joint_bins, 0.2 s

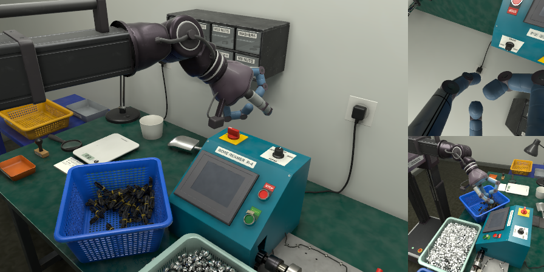R joints -80 111 114 -21 -43 -67, 249 822 437, 36 68 -64, -90 42 -7, 9, tips 0 0 146, 16 10 108, -16 9 109. Torso joints 875. Camera 573 239 728, -57 67 -48, 76 65 1

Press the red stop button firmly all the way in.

128 128 128 129 127 127 16 128 128 128 128 128 128 128 128 128 112
